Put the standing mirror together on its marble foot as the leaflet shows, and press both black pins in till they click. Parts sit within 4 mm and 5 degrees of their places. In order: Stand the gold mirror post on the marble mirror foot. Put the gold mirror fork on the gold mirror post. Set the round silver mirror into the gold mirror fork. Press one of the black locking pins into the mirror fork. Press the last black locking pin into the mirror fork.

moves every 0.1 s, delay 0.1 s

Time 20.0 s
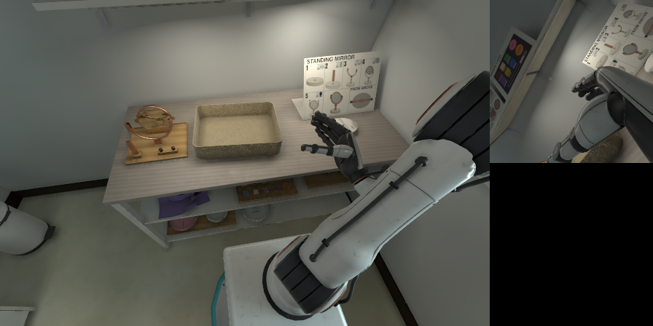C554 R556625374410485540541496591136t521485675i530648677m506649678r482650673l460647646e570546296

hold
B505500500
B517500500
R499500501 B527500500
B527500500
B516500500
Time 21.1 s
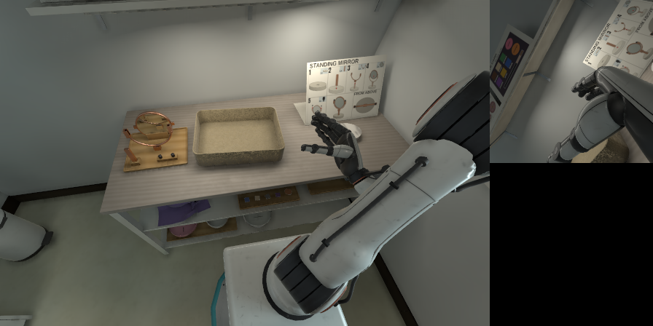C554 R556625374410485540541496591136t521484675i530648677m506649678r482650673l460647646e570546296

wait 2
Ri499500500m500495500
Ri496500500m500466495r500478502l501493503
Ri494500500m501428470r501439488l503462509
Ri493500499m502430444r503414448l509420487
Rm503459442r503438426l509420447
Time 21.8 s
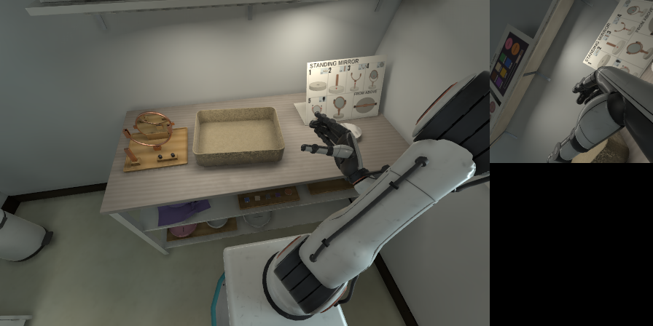C554 R556625374410485540541496591121t521484675i526649677m506605669r483618672l462631652e570546296

Rm502486467r502476446l504457436
Rm501496489l501493461
Rm500498492r501500497l501501488
Rt500501500i499500500m500499494r501501494l501501494
R491499501500498497500t500507501i500494500r500501494
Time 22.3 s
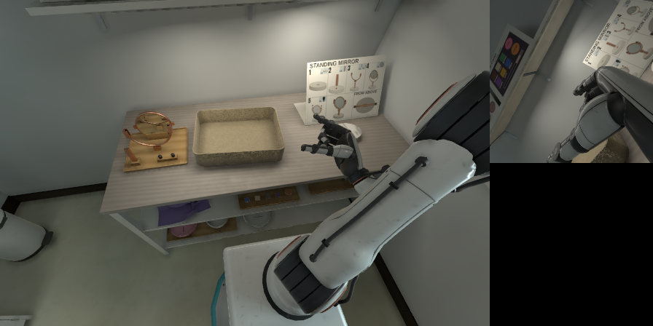C554 R556625374410485540541496591097t521484675i521643678m509562609r486556600l469554590e570546296

R479499503500495493500t500512501i500490500
R466498505499492488500t500515501i501489500
R456499506499489483500t500513500i500489499
R448499507500487480500t500512500i500489500
R447501507501486479500t500512500i500488500
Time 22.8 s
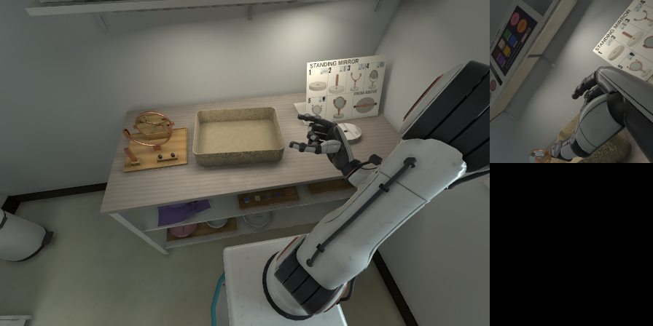C554 R545626375405498532532492595075t522500677i522631678m509562606r486557594l470555585e561542294

R446501506502485478500t500512500i500487500
R445501506503485477500t500511500i500488500
R444502506505484477500t500510500i500488500
R445502505506484478500t500510500i500488500
R443501505507483478500t500510500i500490500
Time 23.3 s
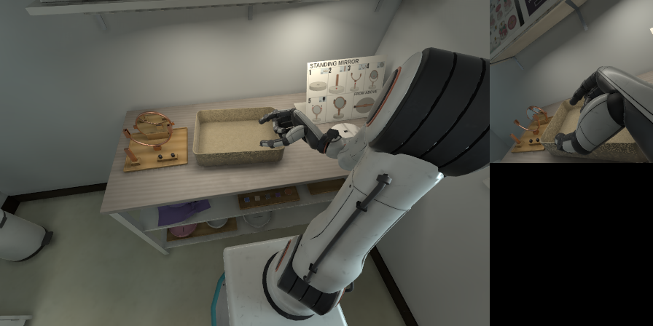C554 R513630377408540502494481598044t522520677i522608678m509562606r486557594l470555585e545536288

R443501505509483479500t500510500i500495500
R444501504510483480500t500499500
R443501503510483482500t500508499i501488498m500500498r500501498l500501498
R442500502511482483500t500503500i500498500m500501500r500501500l501500500
R443500501512482484500t500504500i499501500
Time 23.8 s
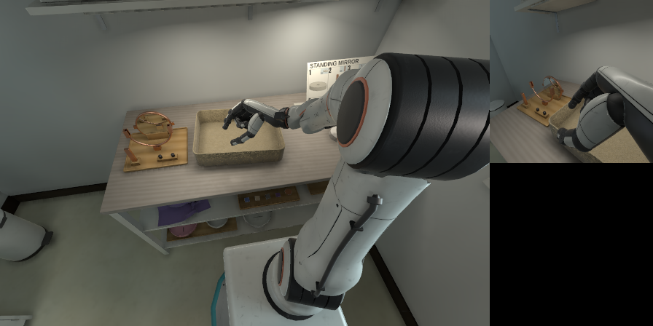C554 R483633379433572483453476585028t522530676i522597678m509561605r486557593l470555584e535534284

R443501500514483485500t500506499i500497499m500501500r500500499l501500500
R443502500514483486500t499501500i499501500m500500501r500499500
R442502499514482487500
R443502499514483489500t500498501i499504501r500500501l500500501
R443503498514483490500
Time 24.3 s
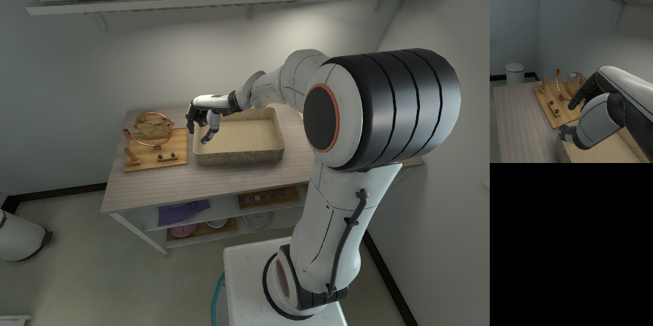C554 R456635380461590484424478561021t521536676i522596677m509562605r486557593l470556584e527535288

R445503498514484491500
R443504498515484491500
R444505497515485492500
R445505497515486494500
R446505497515486495500
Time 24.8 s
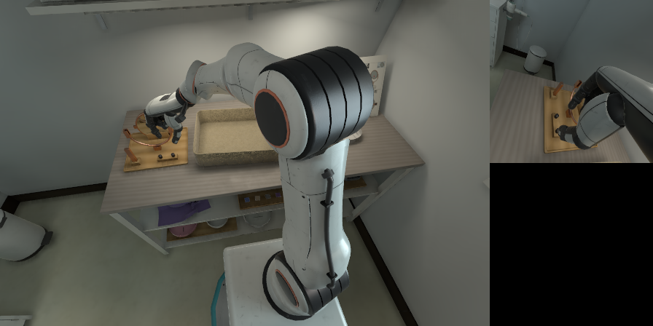C554 R424638380485599501404485525024t521535677i521598678m509562606r486557594l470556585e515539296

R447506497514487496500
R447506498513488497500
R449506498513488497500
R451506498513489498500
R461504498511492500500
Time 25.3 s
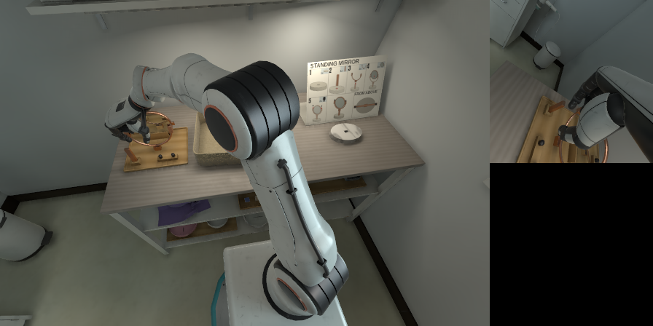C554 R395641380493597523400493498024t521535677i521598678m509562606r486557594l470556585e499547302

R473502498508494500500
R486500499
hold
R501499500
hold
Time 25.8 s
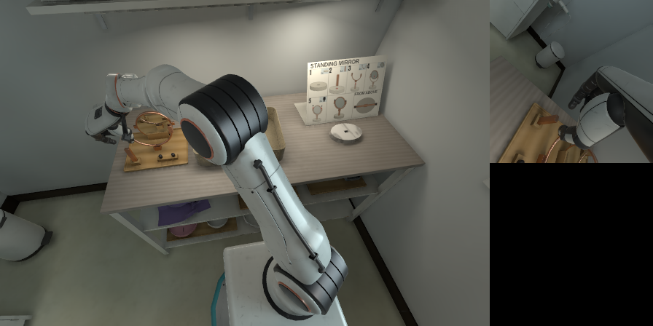C554 R381643380492594533401496488024t521535677i521598678m509562606r486557594l470556585e492552303

hold
hold
hold
R502498499
hold
hold
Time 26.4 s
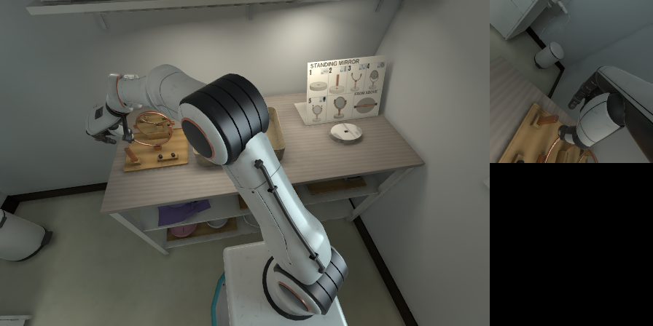C554 R381642380491594533401495488024t521535677i521598678m509562606r486557594l470556585e492552303

hold
R498506503
R494513506
R492519507
R491519507501501501500
R493519507
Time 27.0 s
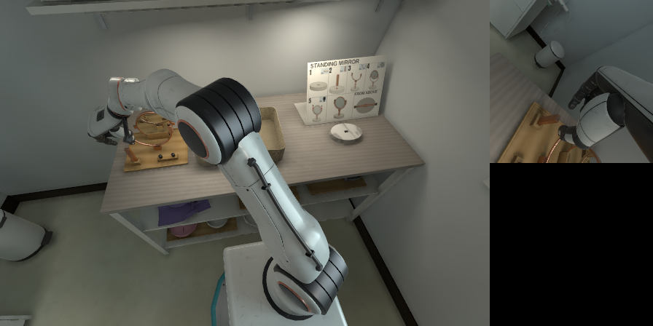C554 R380646382492594533401495488024t521535677i521598678m509562606r486557594l470556585e489555306

R494518506t500504500i500497500
R497517503500500501500t500506500i500495500
R499516500t500506500i500495500
R501514500t500505500i500494500
R501513499t500505500i500494500
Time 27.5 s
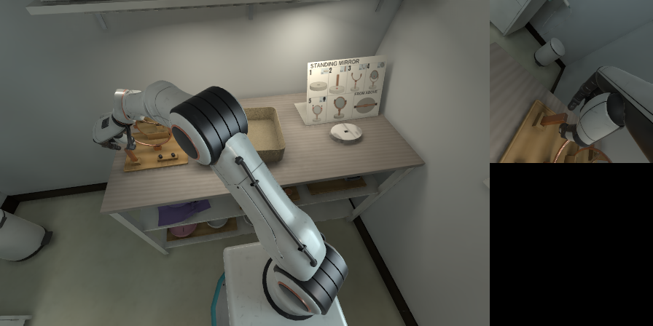C554 R376658385491594533401495489016t522540677i522594678m509562606r486557594l470556585e485560309

R502508499t500504500i500494500
Rt500505500i501494500
Rt500505500i501494500
Rt500505500i501494500
Rt500504498i500495498m500500499r500500499l500500499
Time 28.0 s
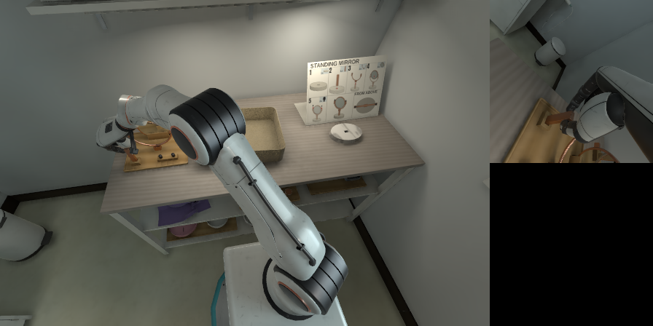C554 R376662385491594533401495489006t522547677i523586679m509562606r486557594l470556585e484562310

Rt500511496i501489496m500500496r500500496l500500497
Rt501517494i502484494m500499495l501500496
Rt502518494i503484494m500500495r500500496l501501496
Ri503483494m500500495r500500496l501501496
Rt501517495m500500496r500500496l501501497
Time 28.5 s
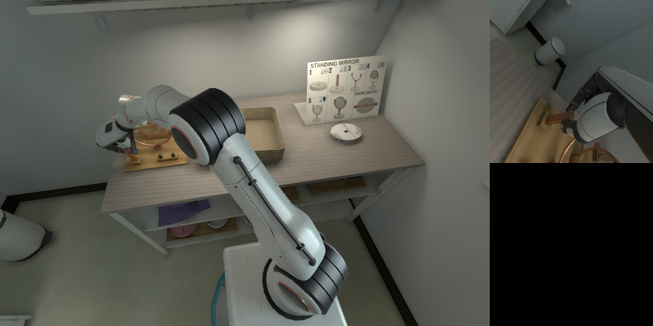C554 R376662385491594533401494489003t522548676i522584678m509562601r486557590l470556581e484562310

Rm500500496r500501496l501501497
Rm500500496r500501496l500501497
R501494499m500500496r500501496l500501497
R500485499m500500496r499501496l500501497
R504476501m500500496l500501497
